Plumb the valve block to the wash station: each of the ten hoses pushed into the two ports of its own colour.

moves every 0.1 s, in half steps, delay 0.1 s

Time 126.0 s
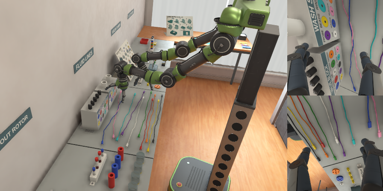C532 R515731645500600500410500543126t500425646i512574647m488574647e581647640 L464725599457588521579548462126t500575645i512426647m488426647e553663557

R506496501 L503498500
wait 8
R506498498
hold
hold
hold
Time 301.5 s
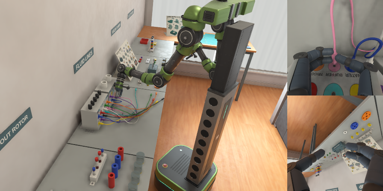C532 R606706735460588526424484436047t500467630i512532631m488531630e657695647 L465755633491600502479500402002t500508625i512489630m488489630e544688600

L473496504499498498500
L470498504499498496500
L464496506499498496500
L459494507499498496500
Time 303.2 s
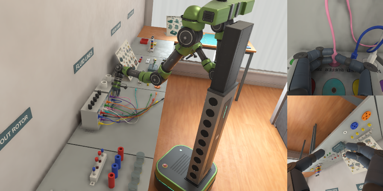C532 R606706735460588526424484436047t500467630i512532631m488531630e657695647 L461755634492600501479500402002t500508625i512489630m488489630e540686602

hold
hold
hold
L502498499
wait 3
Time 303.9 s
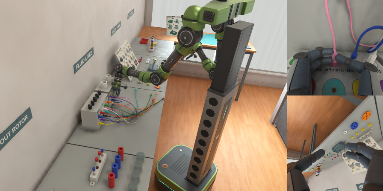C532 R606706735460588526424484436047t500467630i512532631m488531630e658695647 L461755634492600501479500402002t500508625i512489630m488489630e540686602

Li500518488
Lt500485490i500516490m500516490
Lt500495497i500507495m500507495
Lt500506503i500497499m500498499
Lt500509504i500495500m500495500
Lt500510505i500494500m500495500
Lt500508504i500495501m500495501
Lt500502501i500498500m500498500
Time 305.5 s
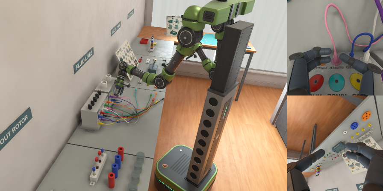C532 R606706735460588526424484436047t500467630i512532631m488531630e657695647 L467749633492600503468500405018t500518630i512483630m488483630e547690598

L630494509500582503500
L640498512501586502500
L644500514501588502500
L645504512501588502500
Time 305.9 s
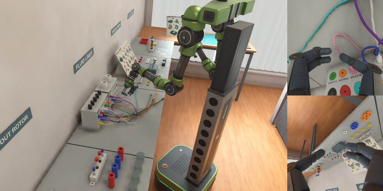C532 R606706735460588526424484436047t500467630i512532631m488531630e657695647 L488748635493600506428499431017t500518630i512483630m488484630e566696587

L644506514501586502500
L642508512503586500500
L641508510503588500500
L641510510503588500500
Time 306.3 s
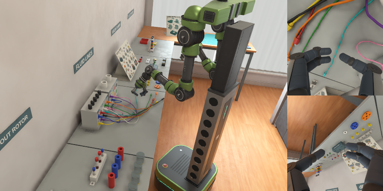C532 R606706735460588526424484436047t500467630i512532631m488531630e657695647 L511749637496599509404499471017t500518630i512483630m488484630e581696571

L640512509503586500500
L634516508503582500500
L626518507504578499500
L607518507503566498500
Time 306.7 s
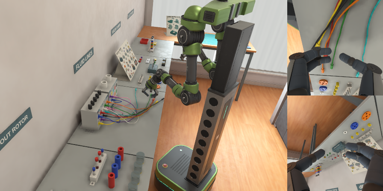C532 R606706735460588526424484436047t500467630i512532631m488531630e657695647 L532751639500599511401498517017t500518630i512483630m488484630e588693555

L583518505503552498500
L557514504502536499500
hold
hold
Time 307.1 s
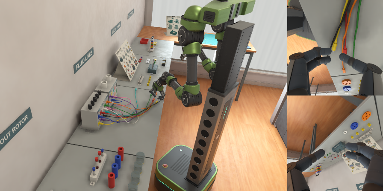C532 R606706735460588526424484436047t500467630i512532631m488531630e657695647 L545753640503599511410498544017t500518630i512483630m488484630e588690545

hold
hold
hold
L500504500495502497500
L499508498489504493500
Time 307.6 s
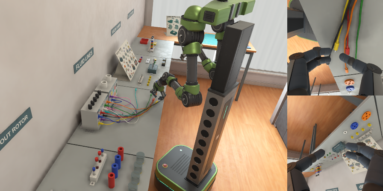C532 R606706735460588526424484436047t500467630i512532631m488531630e657695647 L546754640504599511411498546017t500518630i512483630m488484630e588690544

L496516498477508487500
L495522497469512484500
L493530498465514482500
L493536498465514482500
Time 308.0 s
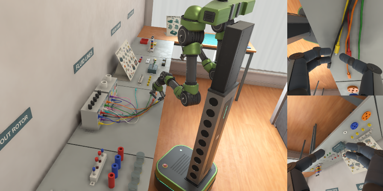C532 R606706735460588526424484436047t500467630i512532631m488531630e657695647 L545756639509600502413507548017t500518630i512483630m488484630e587692550

L496540498472512487500
L494538499480506491500
L488528504491496495500
L477514510496486498500
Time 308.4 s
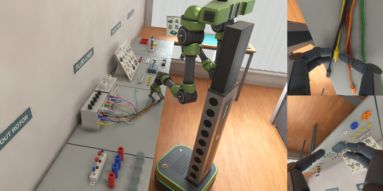C532 R606706735460588526424484436047t500467630i512532631m488531630e657695647 L544763639517597484417523551017t500518630i512483630m488484630e584695559

L468504515500478500500
L464502516500474500500
L470500514500478500500
L479500509500484500500
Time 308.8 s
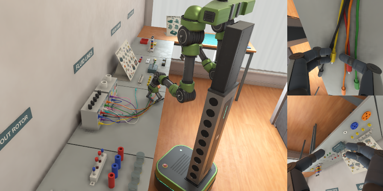C532 R606706735460588526424484436047t500467630i512532631m488531630e657695647 L540764641520597485412524542016t500517629i512483630m488483630e582696564

hold
hold
Lt500501501
hold
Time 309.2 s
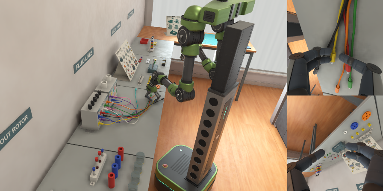C532 R606706735460588526424484436047t500467630i512532631m488531630e657695647 L538764642520597486410524537016t500517629i512483630m488483630e582696567

hold
Lt500502501
L497502500
L492502503
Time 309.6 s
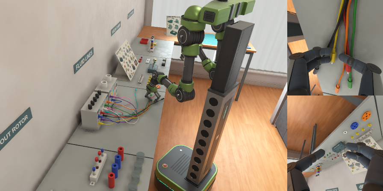C532 R606706735460588526424484436047t500467630i512532631m488531630e657695647 L538764642520597486410524537016t500517629i512483630m488483630e582696567

L491500505508498504500
L497500502522498511500
L504502499532498518500t500499500i500501500m500501500
L510508497539500520500t500496498i500503499m500503499
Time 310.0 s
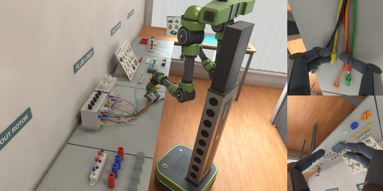C532 R606706735460588526424484436047t500467630i512532631m488531630e657695647 L537764643518598490410521537017t500518629i512483630m488483630e582696566

L510508497535500518500t500492496i500505498m500505498
Lt500500501i500500501m500501500
Li500499501m500499501
Lt500504503m500498502
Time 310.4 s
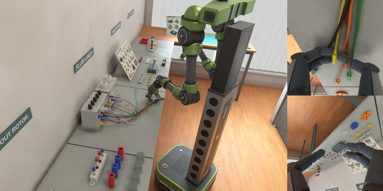C532 R606706735460588526424484436047t500467630i512532631m488531630e657695647 L538765643508599509408504540010t500514628i512487629m488486630e587694556

Lt500501501i500503502m500504501
hold
Lm500505500
Li500504501m500505500
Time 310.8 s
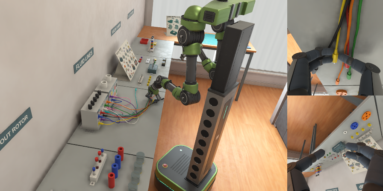C532 R606706735460588526424484436047t500467630i512532631m488531630e657695647 L538764643508599510408504540010t500516630i512488630m488488631e587693555

Li500504501m500505500
Lt500496498i500502499m500503498
Lt500495498i500502499m500503498
hold
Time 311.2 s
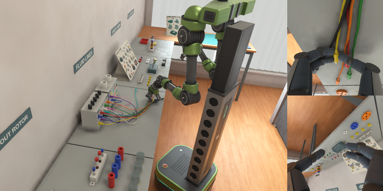C532 R606706735460588526424484436047t500467630i512532631m488531630e657695647 L538765643508599510408504540007t500515629i512491630m488491631e587693555

Lt500495498i500502500m500503498
Lm500504498
Lt500495497i500503499
Lt500495497m500505497
